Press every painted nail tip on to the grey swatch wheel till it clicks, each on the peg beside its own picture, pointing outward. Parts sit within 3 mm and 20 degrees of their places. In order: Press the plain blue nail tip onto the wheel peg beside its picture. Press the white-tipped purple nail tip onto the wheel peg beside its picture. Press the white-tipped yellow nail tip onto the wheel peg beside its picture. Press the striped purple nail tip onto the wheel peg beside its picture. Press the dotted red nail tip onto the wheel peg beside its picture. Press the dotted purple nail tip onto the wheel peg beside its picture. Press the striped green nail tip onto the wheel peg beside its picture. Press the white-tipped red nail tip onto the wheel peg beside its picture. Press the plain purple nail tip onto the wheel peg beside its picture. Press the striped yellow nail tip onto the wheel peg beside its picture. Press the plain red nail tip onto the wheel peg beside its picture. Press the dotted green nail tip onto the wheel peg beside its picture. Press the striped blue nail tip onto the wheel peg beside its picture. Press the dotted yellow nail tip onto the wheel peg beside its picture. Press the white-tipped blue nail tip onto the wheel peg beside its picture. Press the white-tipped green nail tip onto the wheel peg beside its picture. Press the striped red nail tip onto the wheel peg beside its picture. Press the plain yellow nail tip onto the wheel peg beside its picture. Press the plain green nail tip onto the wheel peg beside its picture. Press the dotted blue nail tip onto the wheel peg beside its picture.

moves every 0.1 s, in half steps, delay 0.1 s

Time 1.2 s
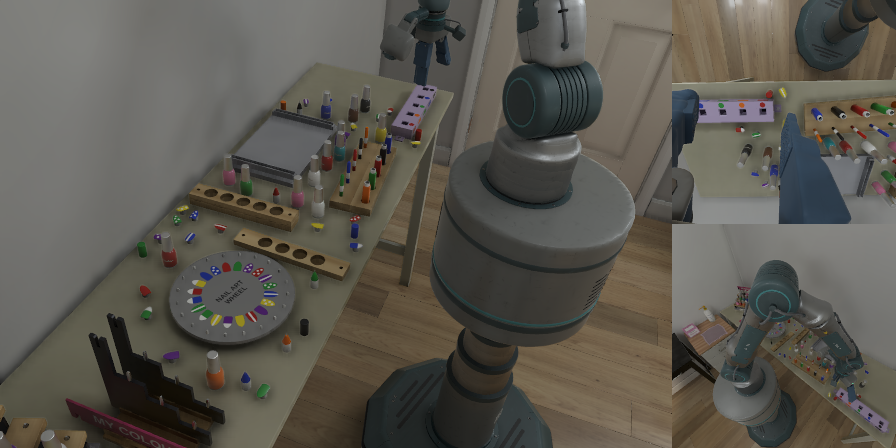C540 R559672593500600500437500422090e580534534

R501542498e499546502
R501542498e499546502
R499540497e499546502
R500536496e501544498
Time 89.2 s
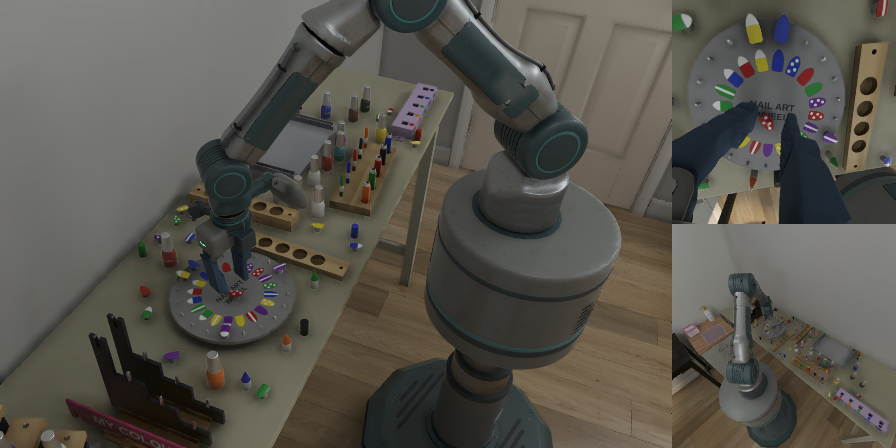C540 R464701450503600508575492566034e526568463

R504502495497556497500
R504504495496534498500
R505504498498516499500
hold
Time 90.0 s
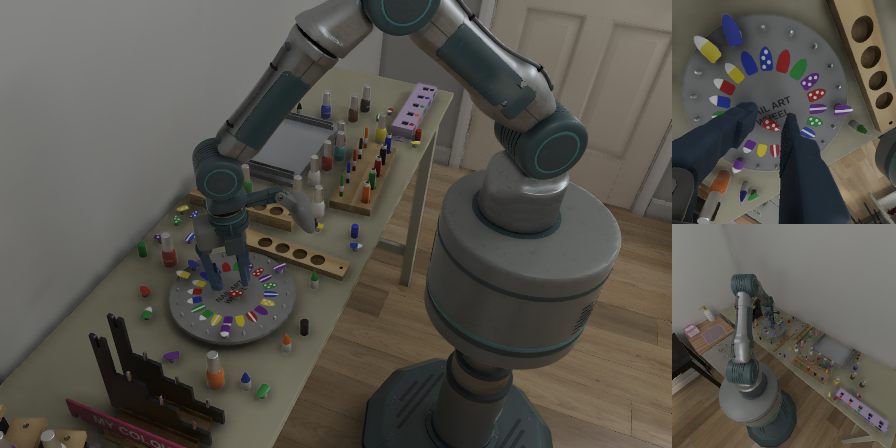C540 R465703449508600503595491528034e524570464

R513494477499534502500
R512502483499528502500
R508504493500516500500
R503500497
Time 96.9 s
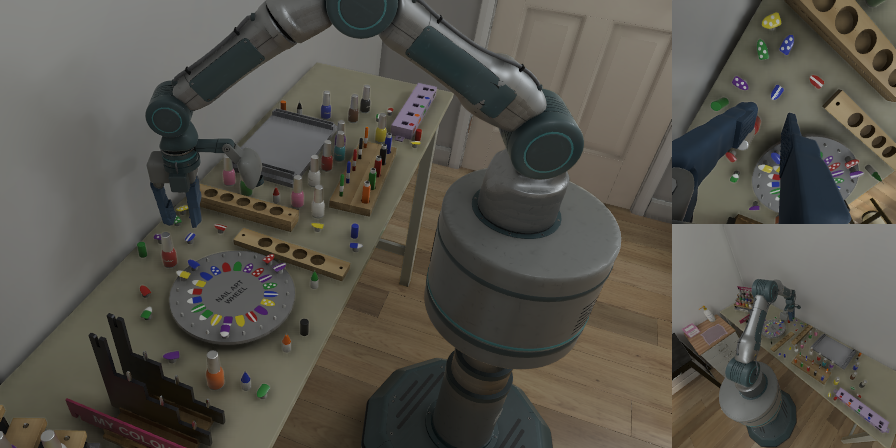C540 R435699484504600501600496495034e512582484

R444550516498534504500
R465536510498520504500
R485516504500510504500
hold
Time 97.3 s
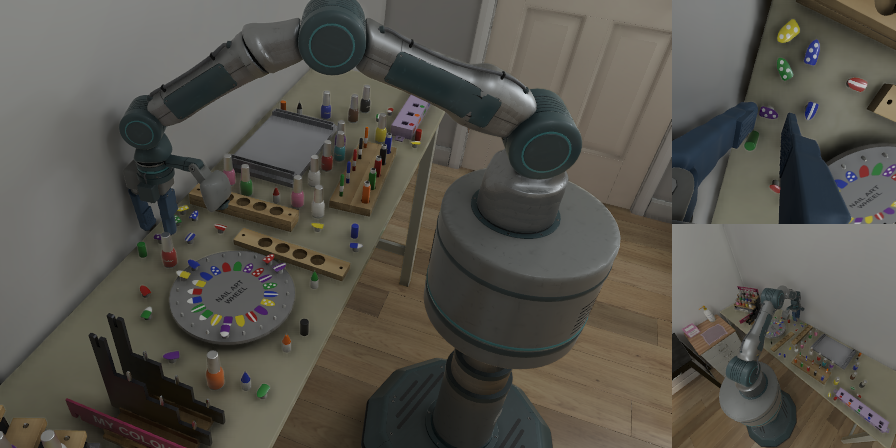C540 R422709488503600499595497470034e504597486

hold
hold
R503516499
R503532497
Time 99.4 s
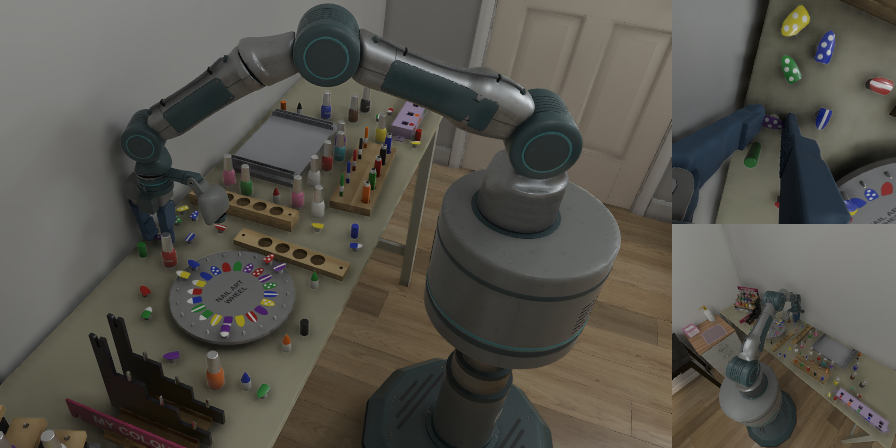C540 R421716488502600499595498468026e502602486

hold
hold
hold
R526466496500480500500
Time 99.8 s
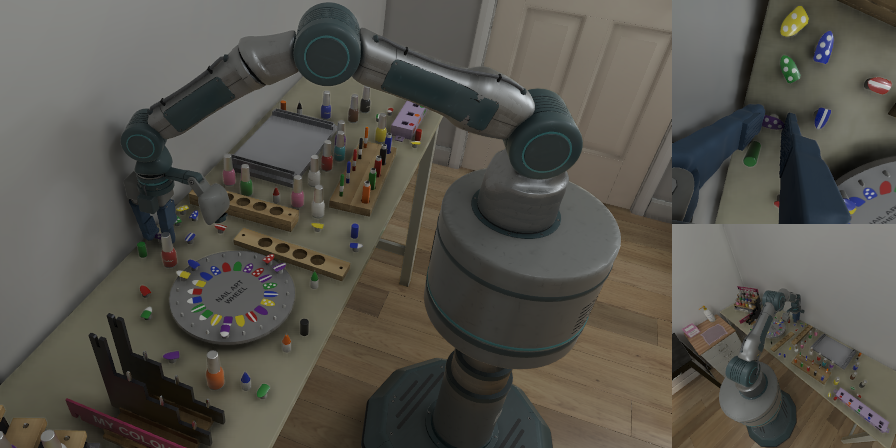C540 R421715488502600499595498468026e502601486

R551434490500458500500
R573412485499440502500
R583422481500432500500
R591448480501422498500
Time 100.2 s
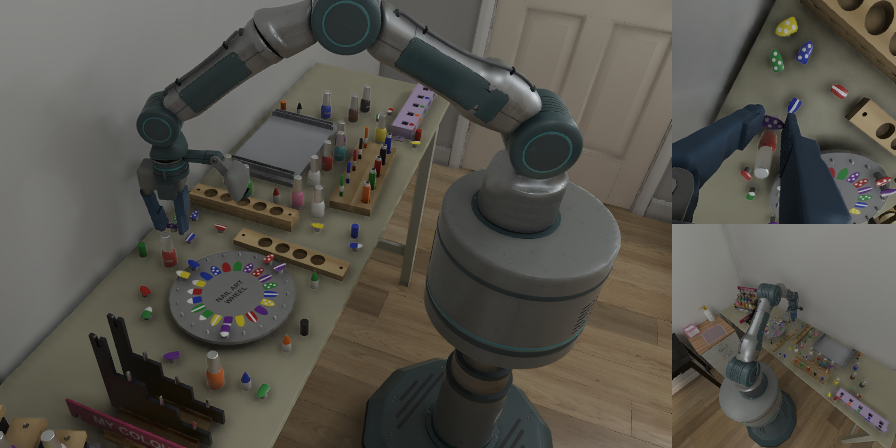C540 R431703485500600500600500500026e509587485

R598476479501412498500
R603498477501406498500
R604506475501406498500
R602510474501406498500
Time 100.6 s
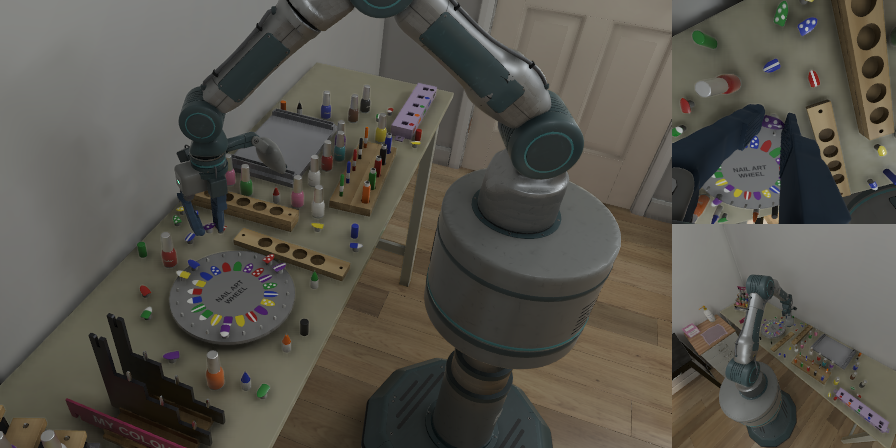C540 R454699480500600501576499565026e522568482

R595512475501410498500
R575514480501428498500
R551514486501452498500
R525508494499478497500
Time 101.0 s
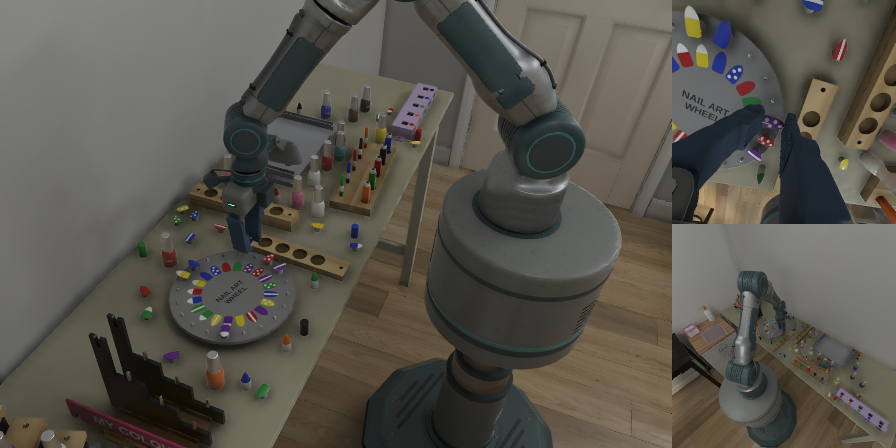C540 R468702476500600502536498593026e527564479

R510500498
R503496499500500500500
hold
hold
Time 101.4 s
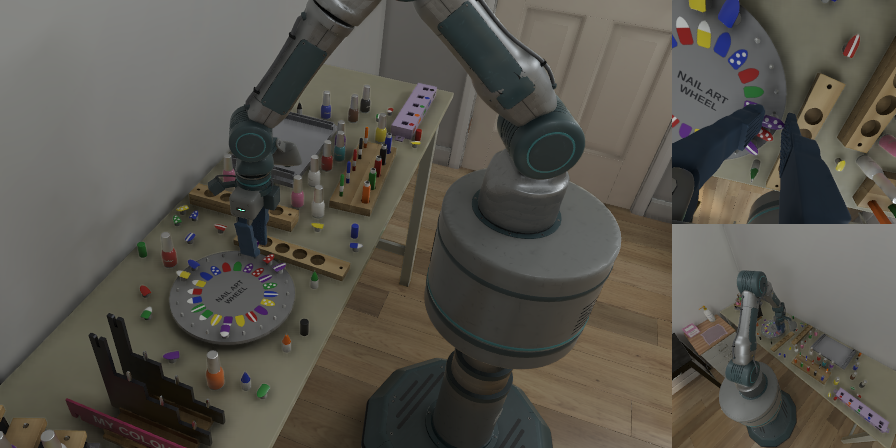C540 R470703475501600502531498595026e528563479

R502506501500504500500
R502514501500508500500
R502516501
R502510501
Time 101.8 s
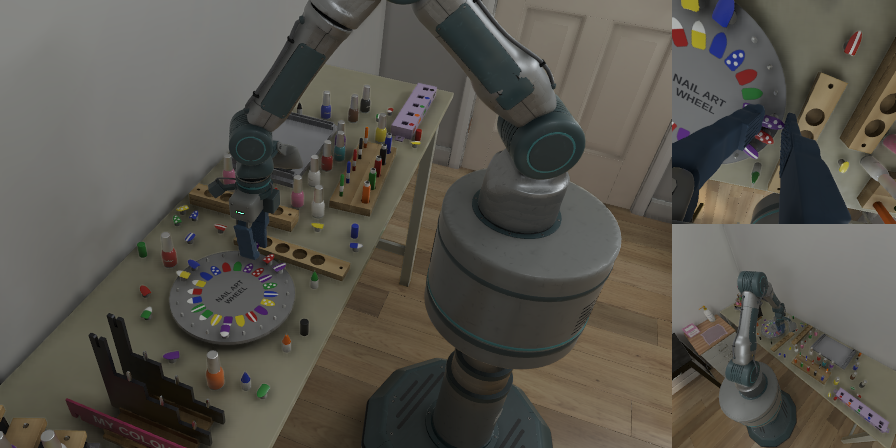C540 R470705475501600502534498594026e527564479

R502508501
R503510499
R504512500
R504512500
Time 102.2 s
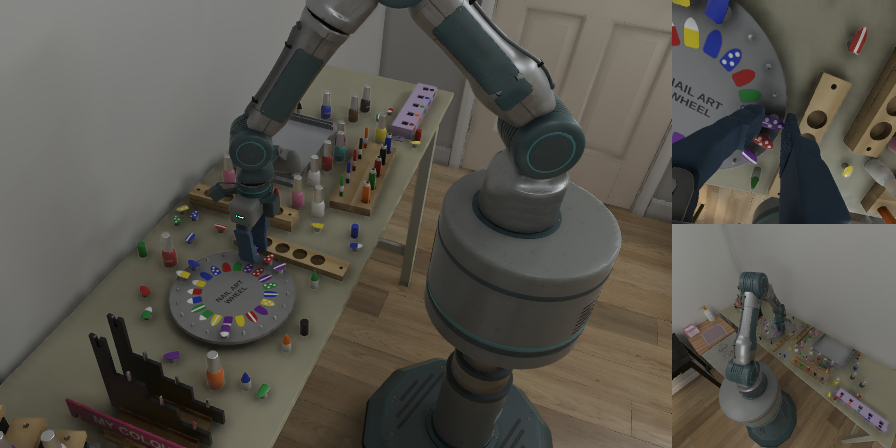C540 R470708475501600502534498594026e525566479

hold
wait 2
R504500502
R504498502500500500510
R504496502500500500508
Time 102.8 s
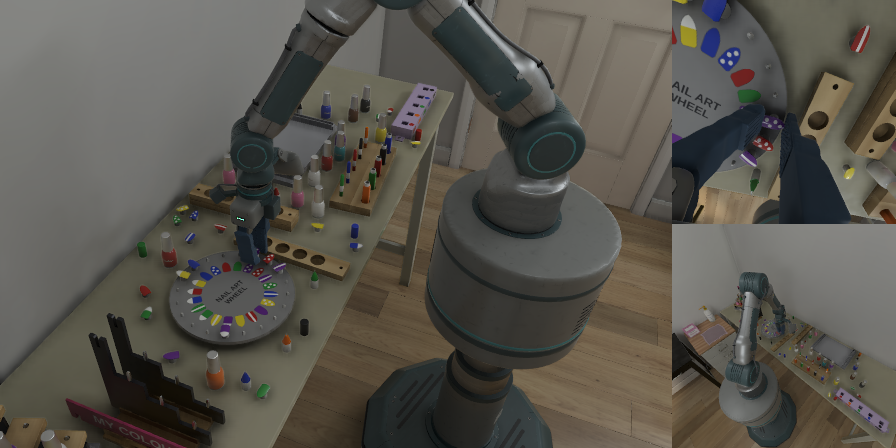C540 R470708475500600502534498594026e525566479

hold
hold
hold
hold
R503492503
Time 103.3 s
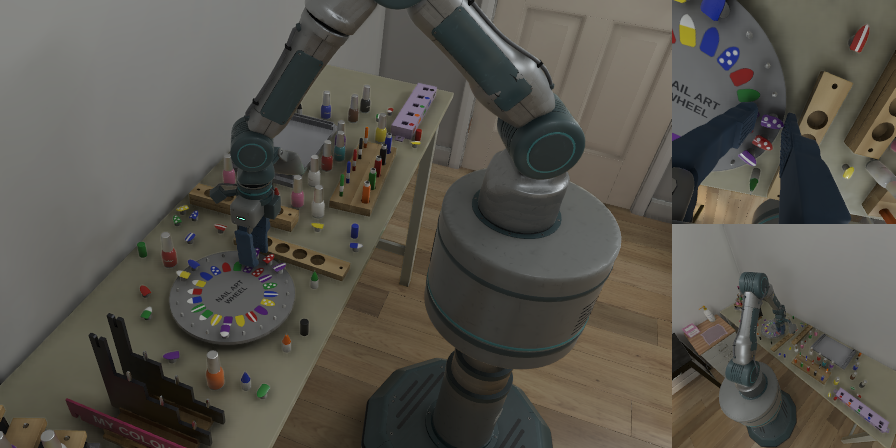C540 R470708475501600502534498594034e525566479

R505486504
R505478504
R506472505500502500500
R518466528500516500500
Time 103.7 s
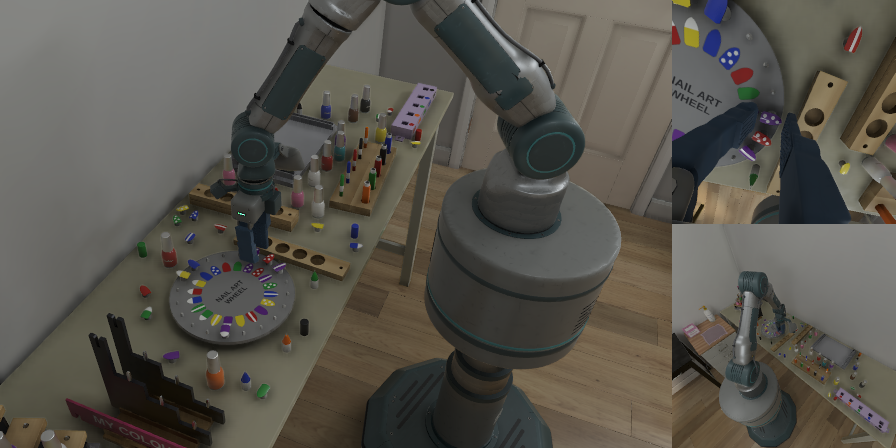C540 R470705476500600502534498594034e526565479

R534466555499532502500
R548468582497546501500
R556474594497554501500
R561476598500558500500
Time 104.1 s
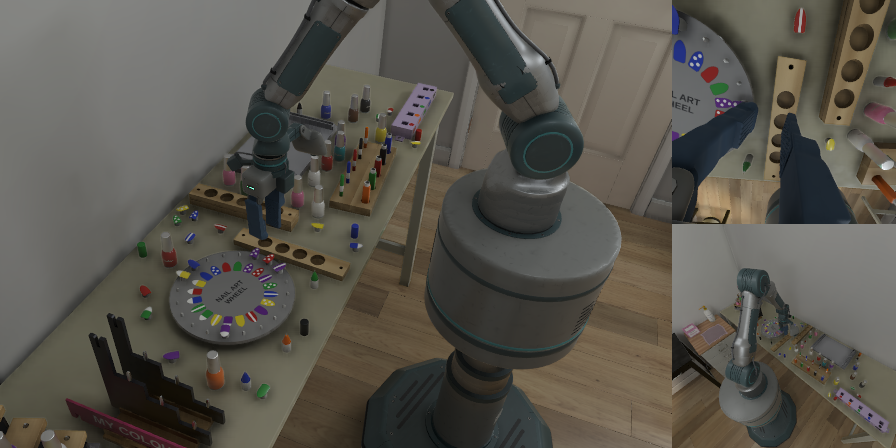C540 R477699488500600500556500583034e533559485

R561478598500560500500
R559478597500560500500
R559480597498558499500
R559486597498558499500
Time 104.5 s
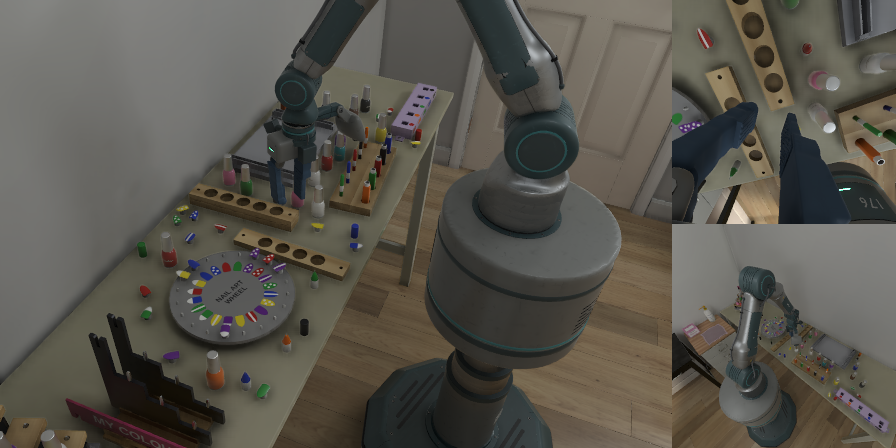C540 R489695509499600499585501552034e542553496

R558492599499560497500
R556494598501560498500
R556494598501558498500
R556496598499558497500
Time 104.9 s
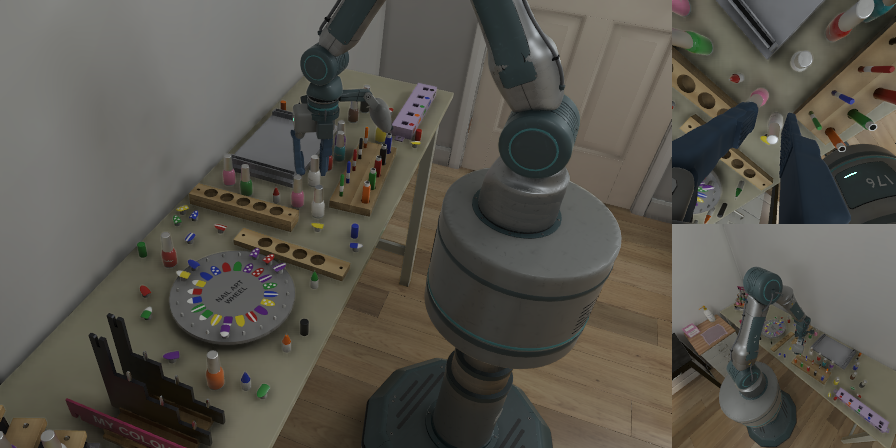C540 R500694529499600498599502512034e549551506

R554496597499560497500
R552498598499560497500
R552498598499560497500
R552498598499560497500
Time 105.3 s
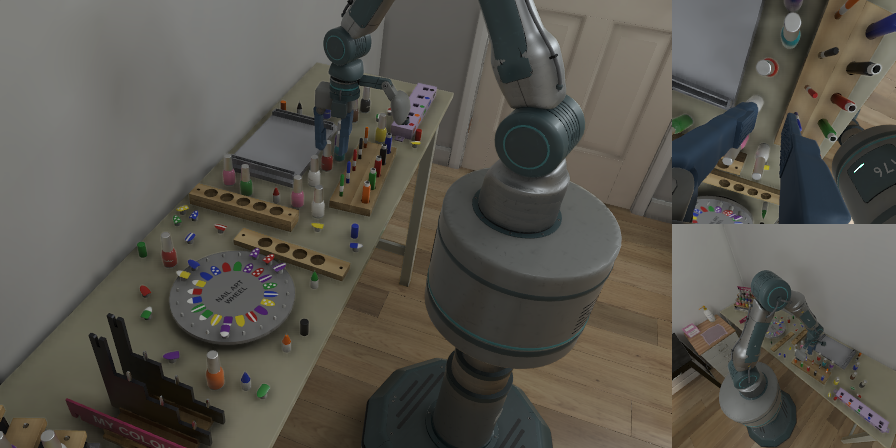C540 R511693549499600496595500470034e555551516

R550498598499558497500
R547498599499558497500
R549498599499560497500
R548500601499560497500
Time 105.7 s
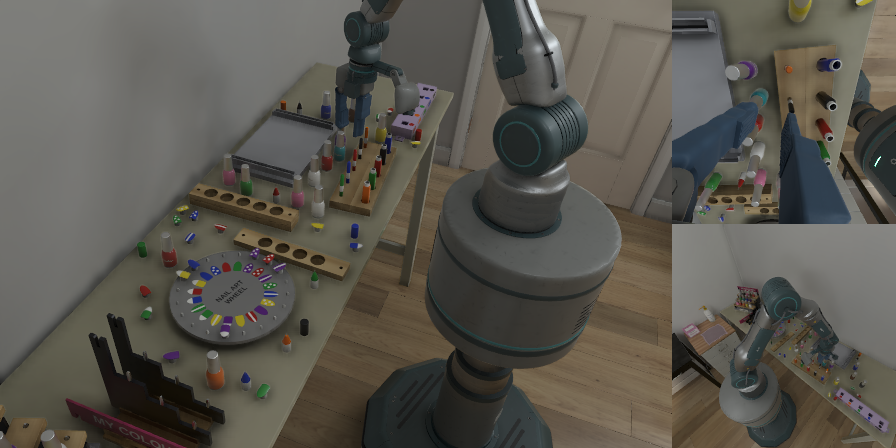C540 R521693569498600494575498433034e560553527

R546500600499558497500
R545502600500558496500
R545502600498560495500
R545506600498560495500
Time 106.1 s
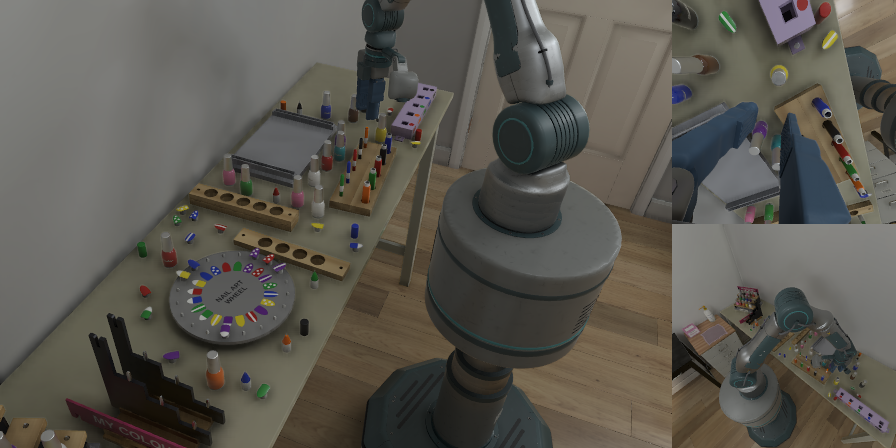C540 R531694590498600493540495409034e564558538

R545512600499558497500
R544526597499554497500
R541540593500552496500
R538552590500552496500
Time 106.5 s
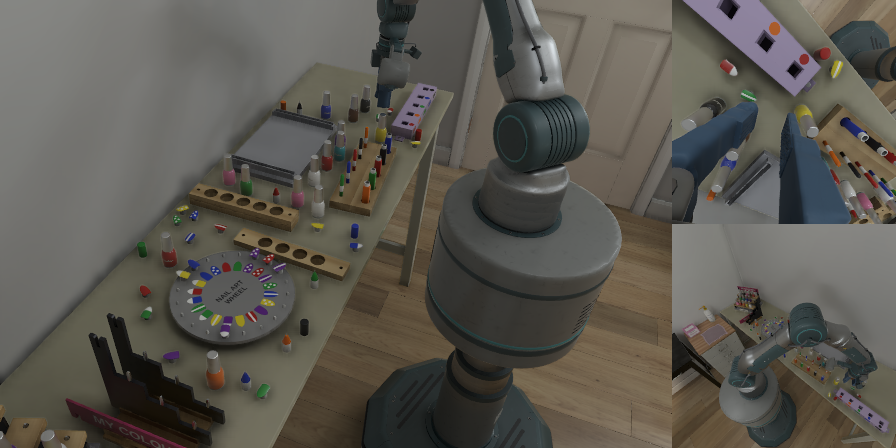C540 R540698611497600492500492400034e569566551

R536552585500548496500
R530544564499536497500
R518532541501524498500
R507516519503512499500
